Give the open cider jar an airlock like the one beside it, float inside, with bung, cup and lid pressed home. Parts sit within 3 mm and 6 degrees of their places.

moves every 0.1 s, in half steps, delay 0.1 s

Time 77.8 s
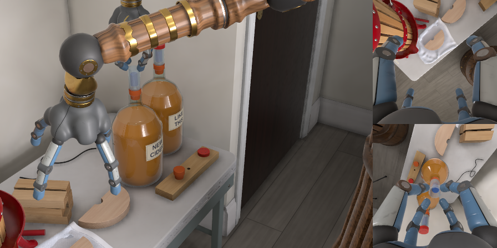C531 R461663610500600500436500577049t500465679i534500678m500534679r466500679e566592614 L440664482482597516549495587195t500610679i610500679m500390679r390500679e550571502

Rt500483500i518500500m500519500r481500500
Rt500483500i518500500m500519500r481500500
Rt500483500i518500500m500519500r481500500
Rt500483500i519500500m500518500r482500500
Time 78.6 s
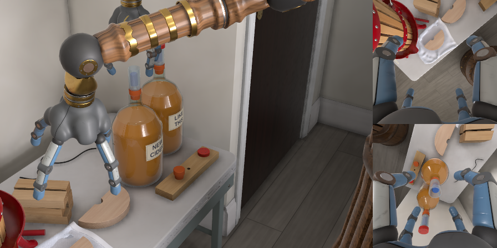C531 R461663610500600500436500577138t500420679i579500679m500578679r422500679e566592614 L441664482482597516549495587195t500610679i610500679m500390679r390500679e550571502

Rt500483500i518500500m500518500r482500500
Rt500482499i518500499m500518499r482500499
Rt500486500i517500499m500517499r483500499
Rt500491500
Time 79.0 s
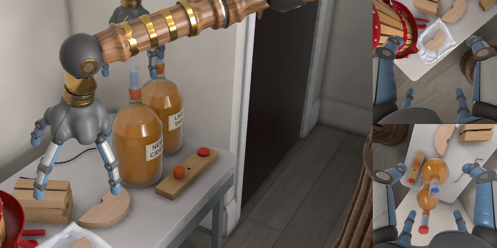C531 R461663610500600500436500577184t500397679i602500679m500601679r399500679e566592614 L441664482482597516549495587195t500610679i610500679m500390679r390500679e550571502

Rt500494500i505500500
Rt500498500
hold
R503496495500502500500
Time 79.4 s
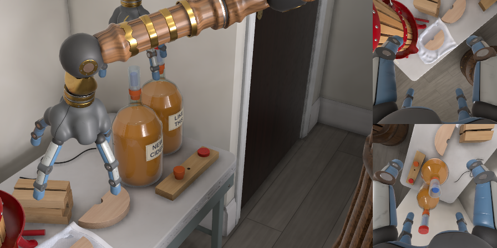C531 R461663610500600500436500577195t500390679i610500679m500610678r390500678e566592614 L440664482482597516549495587195t500610679i610500679m500390679r390500679e550571502

R505496490500504500500
R509494478500508500500
R515492463500514500500
R521490449500518500500
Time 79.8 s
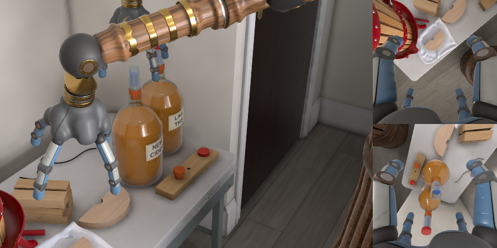C531 R462663607500600500440500580195t500390679i610500679m500610678r390500678e566593613 L440664482482597516549495587195t500610679i610500679m500390679r390500679e550571502

R525488437500522500500
R526488432500526500500
R524492433499526498500
R524500439499522498500
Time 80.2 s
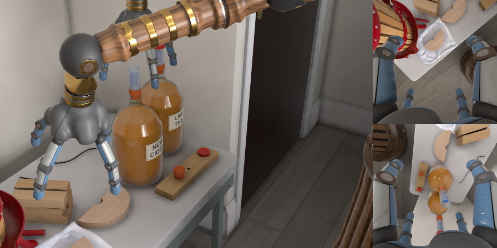C531 R467661594499600500455500589195t500390679i610500679m500610678r390500678e570600608 L441664482482597516549495587195t500610679i610500679m500390679r390500679e550571502

R519508451499518498500
R513514468500512500500
R508520485
R504520492
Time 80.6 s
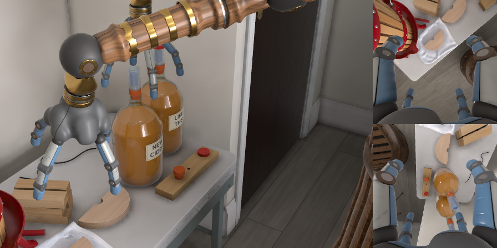C531 R470663585500600500466500594195t500390679i610500679m500610678r390500678e572606602 L440664482482597516550495587195t500610679i610500679m500390679r390500679e550571502

R502518499
R502516499
R502516499
R502512499
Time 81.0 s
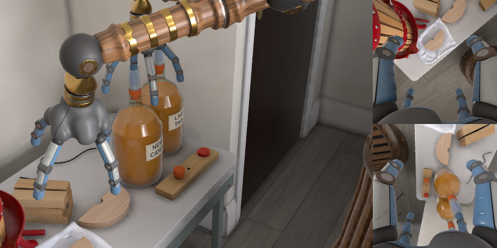C531 R470668585500600500466500594195t500390679i610500679m500610678r390500678e573607601 L440664482482597516550495587195t500610679i610500679m500390679r390500679e550571502

R503504497
hold
hold
R503498495m500499501
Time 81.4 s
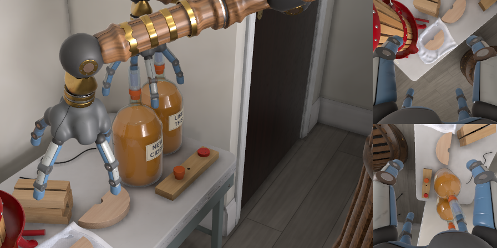C531 R470669584500600500466500594195t500390679i610500679m500610678r390500678e573607600 L441664482482597516549495587195t500610679i610500679m500390679r390500679e550571502

R504498492
hold
hold
R503496497
R502490499m500498501
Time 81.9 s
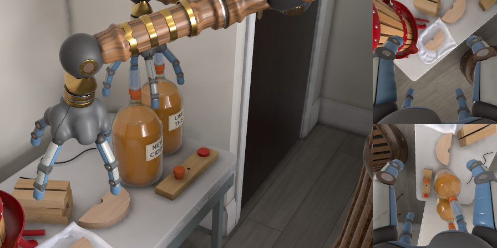C531 R470669584500600500466500594195t500390679i610500679m500611679r390500678e573608600 L441664482482597516549495587195t500610679i610500679m500390679r390500679e550571502

R502484499
R502474499
R503470497m500500499
R503470497m500501499
